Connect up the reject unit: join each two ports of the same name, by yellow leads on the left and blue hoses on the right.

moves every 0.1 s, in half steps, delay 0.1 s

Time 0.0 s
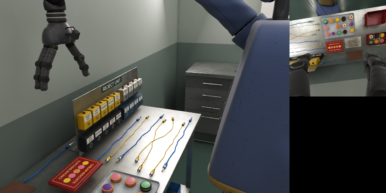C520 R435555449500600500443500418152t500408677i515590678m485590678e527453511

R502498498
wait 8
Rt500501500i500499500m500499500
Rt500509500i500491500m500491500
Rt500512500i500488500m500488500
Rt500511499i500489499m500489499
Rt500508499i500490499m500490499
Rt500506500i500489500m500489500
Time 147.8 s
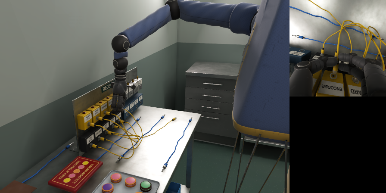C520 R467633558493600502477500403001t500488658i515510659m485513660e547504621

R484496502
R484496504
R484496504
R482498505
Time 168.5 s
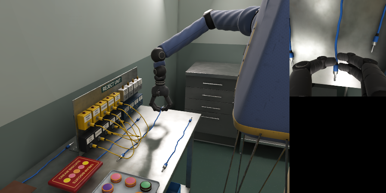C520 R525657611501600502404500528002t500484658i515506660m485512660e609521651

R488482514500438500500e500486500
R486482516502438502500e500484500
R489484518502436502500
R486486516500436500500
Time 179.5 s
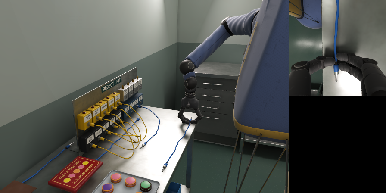C520 R570673596501600502408500539005t500482658i515506660m485513660e640532653

R502498498
R502488498t500505498
R502474498
R500454498t500505498
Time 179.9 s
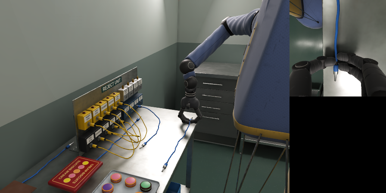C520 R570672596501600502408500539003t500484658i515507660m485512660e640532653

R501438496
R499440496
R502452498
R500472498
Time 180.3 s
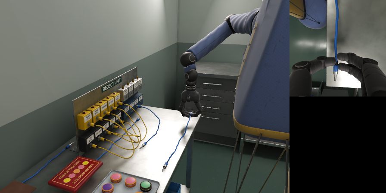C520 R570661595501600502408500539003t500484659i515507660m485512660e644529654

R500488498
hold
hold
R487494510500486500500t500506497i500495498m500495498
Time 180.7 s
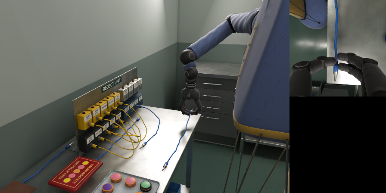C520 R570659596501600502408500539003t500484659i515507660m485512660e645528653

R469490525500470500500t500508496i500494497m500494497e496488503
R452486544500454500500e490486501
R439484555502442500500i500494497m500494497e486486504
R434482560502436500500e480490501
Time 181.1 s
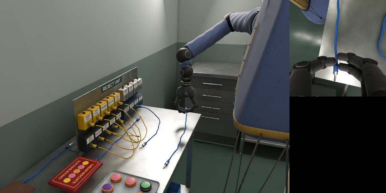C520 R562657603501600502401500514002t500485658i515507660m485512660e643526654

R432480563502434500500m500493497e480488503
R436482560500434502500e482488499
R434482562500432502500
R436482560502434502500i500493497
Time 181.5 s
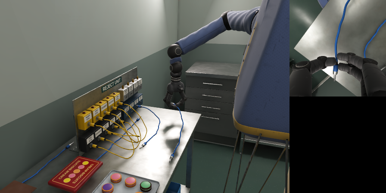C520 R548653617499600502406500465002t500484659i515507660m485511660e638523654

R434482560502434502500t500508496
R432482561502434502500e464490501
R432486563502436502500e457486498
R428496559502442502500e449490497
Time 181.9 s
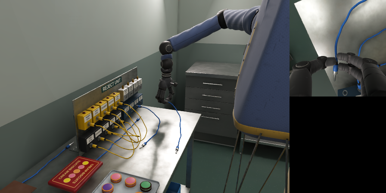C520 R533651631497600502434500425002t500484659i515506661m485511660e631521654

R429508553500452502500
R433524542500468500500
R444534531502484500500
R456534519502492502500
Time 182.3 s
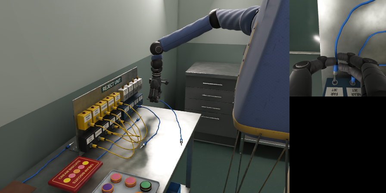C520 R518654642497600501459499409002t500484659i515506661m485511660e619520653

R470528513
R482516505
R492508501
R496502501
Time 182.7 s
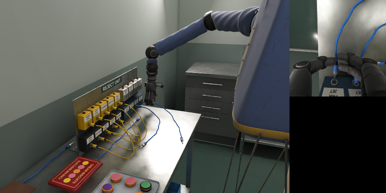C520 R512660645497600501462500408002t500484659i515506661m485511660e611523652

hold
hold
hold
R496500501500496498500e481500497
R491504505500494498500e471502496
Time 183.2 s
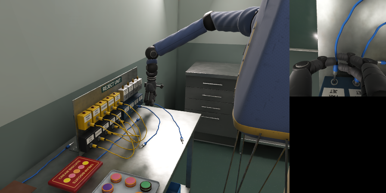C520 R511660645496600501462500408002t500484659i515506661m485511660e610523651

R485502506500496498500e471500494
R485500506e475506496
R488496502
R492496501
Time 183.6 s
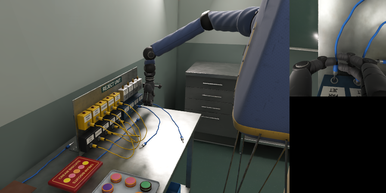C520 R508662647498600501464500407002t500484659i515506661m485511660e605523650

hold
hold
hold
R492498501
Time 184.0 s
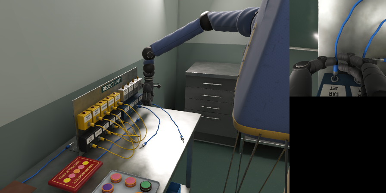C520 R507662647498600501464500407002t500484659i515506661m485511660e604523650

R482498505500498500500
R479496505
R477494507
R482494505
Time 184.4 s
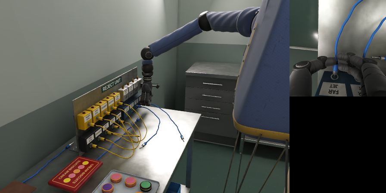C520 R505662648498600501465500406001t500485659i515506661m485511660e602523650

hold
hold
hold
R482494505
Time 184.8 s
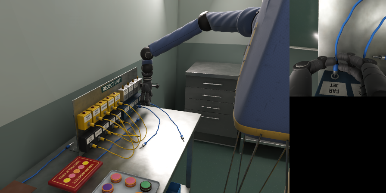C520 R505662648498600501465500406001t500485659i515506661m485511660e601524649

R477494507
R473494508
R471494508
R471494506
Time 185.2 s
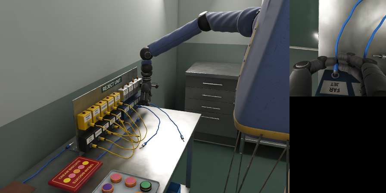C520 R503662649498600501465500407001t500485658i515506661m485512660e600524649

R484496502
R495494497
R505494493500500500500
R507494493
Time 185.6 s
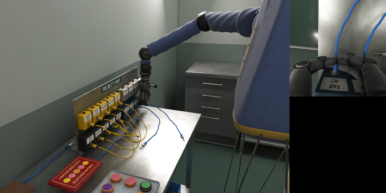C520 R502662650497600501464500407001t500485658i515506661m485511660e599524649

hold
hold
Rt500507496i500495496m500495497
Rt500501498i500504498m500502499
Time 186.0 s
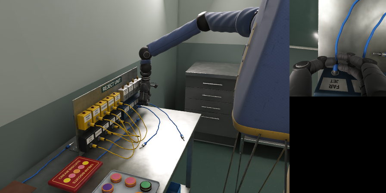C520 R502661649498600501465500406001t500485659i515506661m485511660e600524649

Rt500494500i500513499m500509500
R503494495t500492501i500515500m500511501
R507478495t500492501i500512500m500510501
R515458494502500500500t500496500m500505500e513480504
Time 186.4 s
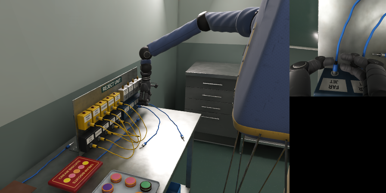C520 R503661649498600501465500406018t500478659i515519660m485520660e600524649

R530444485504500499500i500502500
R545440473506500497500
R548438453507502495500
R533444434509502495500
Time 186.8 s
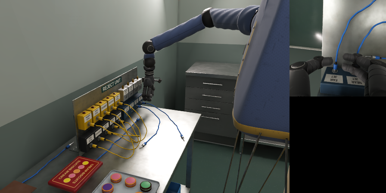C520 R510650645499600504464503407024t500476659i515522660m485523660e607518651

R494462416509502493500e456482490
R458482405509502493500e408488477
R437492400509502493500e386494468
R439494402509502493500e388498464
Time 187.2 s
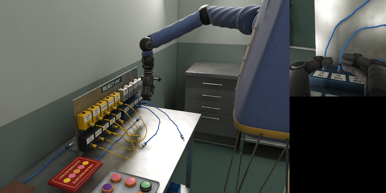C520 R507643628502599511463511408024t500476659i515522660m485523660e600514649

R439492402509502495500e387500458
R443498405507502495500e390498454
R446516411507502495500e382490443
R450534422506502497500e394498443
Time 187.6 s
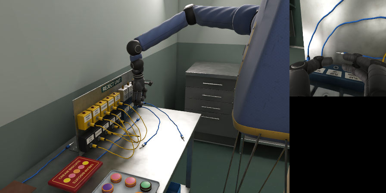C520 R494643608507598517462518409024t500476659i515522660m485523660e576513640

R460556437e418522452
R475568457502500500500
R486560472
R491544479
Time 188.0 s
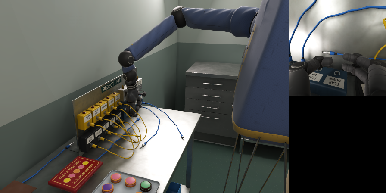C520 R486656596509598520462522410024t500476659i515522660m485523660e557516630

R496528486
R499512492
hold
hold
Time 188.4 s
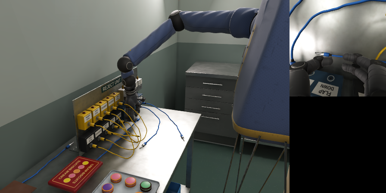C520 R485662594508598520462521410024t500476659i515522660m485523660e554521627

hold
R502498498
hold
hold
R502498498
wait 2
R502496498
hold
R500508500
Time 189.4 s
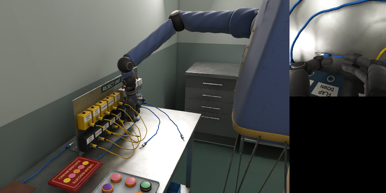C520 R485662595508598520462521410024t500476659i515522660m485523660e554521628

R497526505
R495538505
R496538501
R505528495
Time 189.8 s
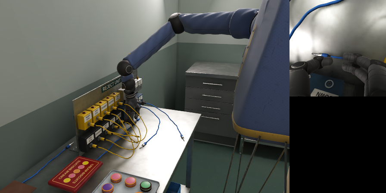C520 R484669596508598519462521410024t500476659i515522660m485523660e553524627

R519514489
R528504486
R534500485
R536500485e514498510
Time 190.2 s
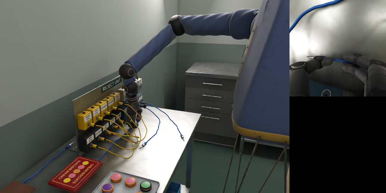C520 R488672594508598520462521410024t500476659i515522660m485522660e554527627

R534498485m500500501
R532494485i500501501
R527488488
R517476491498504500500
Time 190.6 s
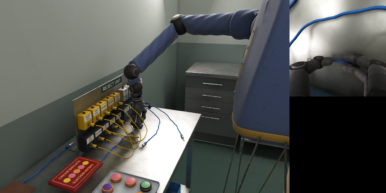C520 R495671591508598520462521410024t500476659i515522660m485523660e557527629

R505460495494510501500
R498454500489524506500
R498454500483542511500
R504466501483554511500e558500534
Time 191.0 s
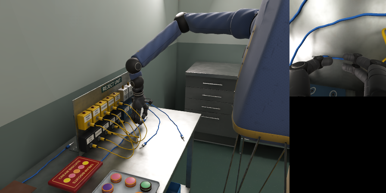C520 R495664591507599513450514415024t500476659i515523660m485523660e563524633

R505480503489562508500
R503492504495564507500
R505498503499564504500
R505498503499564504500e526516512
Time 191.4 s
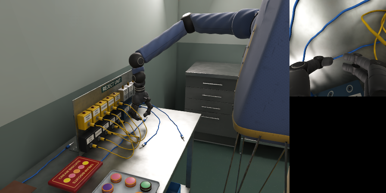C520 R496661592504600504417505445024t500476659i515523660m485523660e573525639

R507502505501564504500
R505502507501564504500
R505500507501564504500
R505500507503564504500e515514506
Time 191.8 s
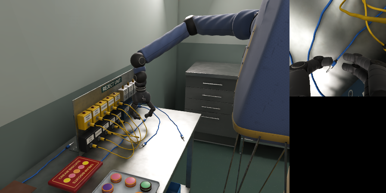C520 R497661593502600502401502490024t500476659i515523660m485523660e578529641

R507502505502564502500e509512503
R505502503502554502500
R504500501502538502500
R502498500502522502500
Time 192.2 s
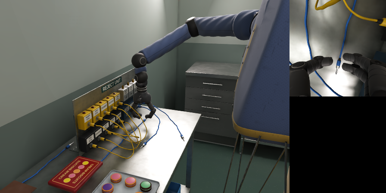C520 R498662595502600502405501532024t500476659i515523660m485523660e581531642

R502498498500512502500
R502498498500506500500
hold
hold
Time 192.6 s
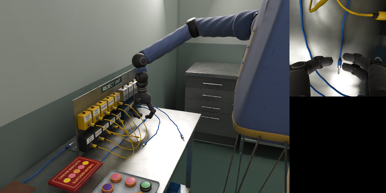C520 R498662595501600502409500540024t500476659i515523660m485522660e581532642

R499512506500504500500e500506498
R496528515500506500500e497512496
R496536515500506500500e497520496
R499538508500506502500e497524496
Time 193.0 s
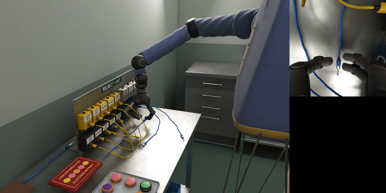C520 R497667598502600502410501543024t500476659i515523660m485523660e581533642

R498530502
R500522498
R501512496
hold
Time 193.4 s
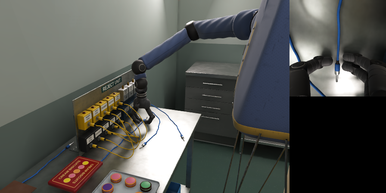C520 R497673599501600502411500545024t500476658i515522659m485522660e580537641

hold
Rt500505500i500496501m500495500
hold
Ri500496500m500495500
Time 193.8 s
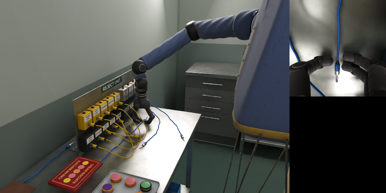C520 R497673599501600502411500545019t500478658i515520659m485520660e580537641

Rt500503500i500496500m500495500
Ri500496501
Rt500503501i500496501m500496501
Rt500503501i500496501m500496501
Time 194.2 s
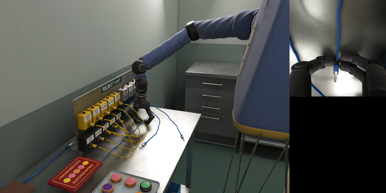C520 R497673599501600502411500545010t500482658i515515659m485514660e580537641

Rt500504501i500496501m500495501
Rt500499500i500496501m500501500
Rt500498500i500496501m500501500
Ri500495500
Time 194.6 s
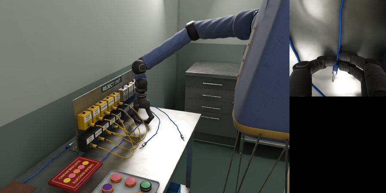C520 R497673599501600502411500545006t500484659i515511660m485513660e580537641

Ri500495500
Ri500496500
Ri500496500
Ri500496500
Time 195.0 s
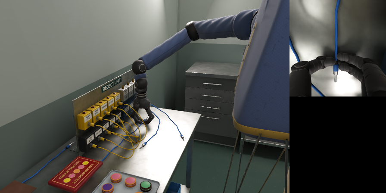C520 R497673599501600502411500545005t500482658i515507660m485513660e580537641

Rt500502500i500500501m500499500
Rt500504499i500499499m500497499
Rt500506498i500498498m500496498
R504496497
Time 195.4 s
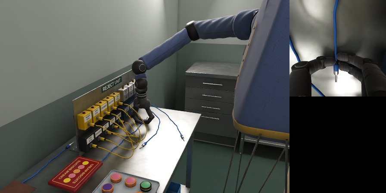C520 R497673599501600502411500545004t500483658i515506659m485513660e580537641

R502484498i500497499m500496498
R502464498
R502442498t500505498
R502436498i500496498
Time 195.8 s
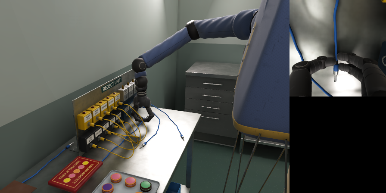C520 R497668599501600502411500545003t500484658i515507660m485513660e581536642

R502442498e503472504
R499462496m500495499
R498480498
Rm500495498
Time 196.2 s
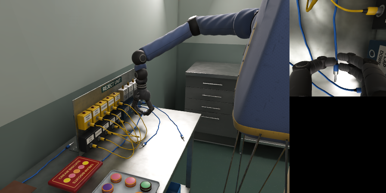C520 R497658599501600502411500545003t500484658i515507660m485512660e583530643

R502498498i500495498
hold
hold
hold
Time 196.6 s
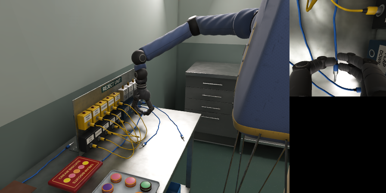C520 R497659599501600502411500545002t500484659i515507660m485512660e583530643

R511484517t500507496i500494497m500494497
R522468539t500508496m500493497
R536448565
R547434586i500494496e577464527
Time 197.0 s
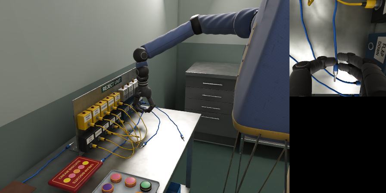C520 R500654605501600502411500545002t500484659i515506660m485512660e587528645

R551426598t500508496i500493496e585460528
R551424598e586464522
R553422599500500498500e588472519
R548418594e579470515
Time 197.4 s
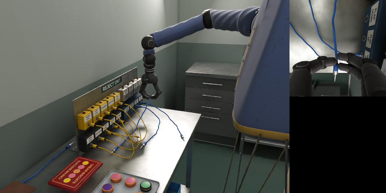C520 R511639626500600502411500545001t500485659i515506660m485512660e606520651

R545406586e570470510
R535394570e555466506
R525402545e537474503
R514416524e522472501
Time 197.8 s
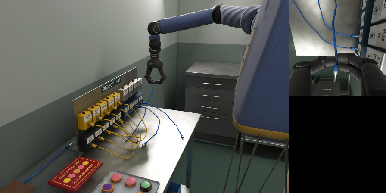C520 R520619643500600501411500545001t500485659i515506660m485512660e623513653

R508424515500500498500e512462498
R506422515e505448495
R508422515e507436493
R510424513e509432491
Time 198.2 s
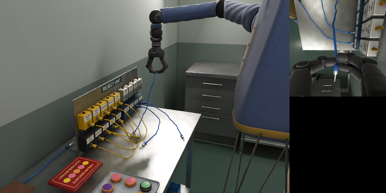C520 R522603648500600501411500545001t500485659i515506660m485512660e627504653

R510422513e506434489
R510420513e508434487
R510418515e508432485
R510416515e508432483
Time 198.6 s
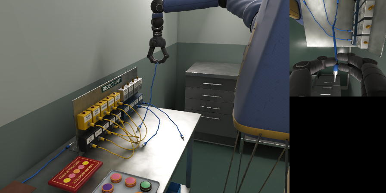C520 R524587651500600501411500545001t500485659i515506660m485512660e630489650

R505408505e503422477
R499396490500500500500e496416472
R484398460e483418470
R464420420e462438473
